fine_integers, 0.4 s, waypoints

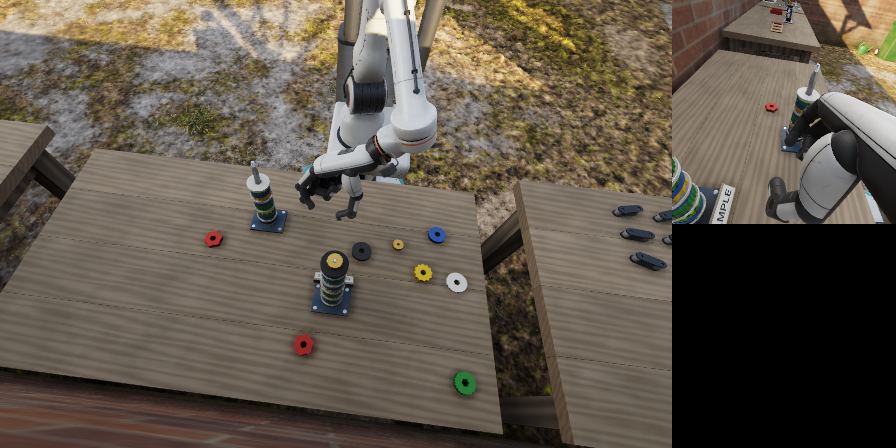R 515 -72 184, 40 -13 -91, -26 -96 2, 34, tips 22 28 161, 22 104 163, 9 62 105, -14 56 91, -30 56 81. Base. Camera 922 -24 853, -49 -2 -87, -11 99 4
51492,-7200,18368,29722,-3937,6548,3403,2159,2798,16101,2216,10441,16265,903,6222,10483,-1361,5555,9116,-3025,5616,8133,0,0,0

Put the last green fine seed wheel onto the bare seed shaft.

59611,4262,13903,30893,2397,6813,3408,2149,2790,16099,2189,10403,16229,904,6226,10497,-1363,5675,9347,-2991,5552,8429,4,11,0
